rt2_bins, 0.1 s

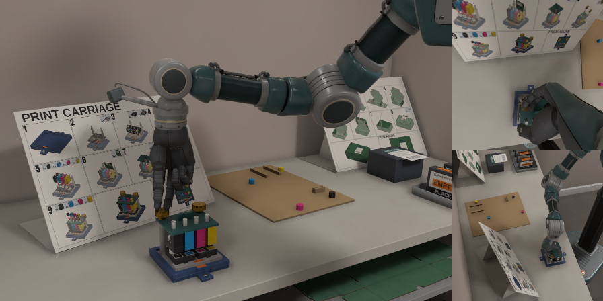R 515 13 129, -22 55 -80, 31 -74 -60, 31, tips 15 23 124, 24 69 126, 6 70 125, -10 40 66, -21 39 59. Base. Camera 53 692 445, 42 -87 -26, -90 -44 1

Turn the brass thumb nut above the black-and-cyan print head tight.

0 130 128 128 128 128 86 155 128 128 128 128 128 128 128 128 128 128 128 128 128 128 128 128 128 128
